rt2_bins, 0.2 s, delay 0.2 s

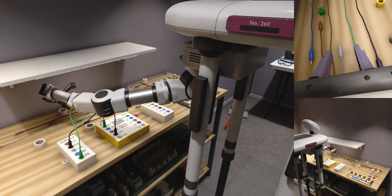R 822 190 60, -1 -76 -65, -100 2 -1, 48. Base. Camera -164 662 611, 64 -63 -43, -70 -71 0

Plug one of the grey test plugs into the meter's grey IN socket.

0 128 128 128 128 128 128 144 128 128 128
